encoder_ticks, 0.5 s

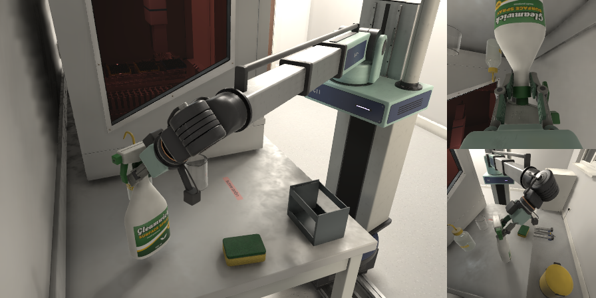R joints -20 92 217 254 -47 -95 92, 965 162 239, 19 -70 -69, 97 26 0, 31. Torso joints 630. Camera 1197 771 646, -51 -71 -48, -81 59 0
1817,3097,217,254,1516,963,3097,31,630

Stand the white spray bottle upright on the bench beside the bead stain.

1803,3100,181,218,1511,968,3084,1,630
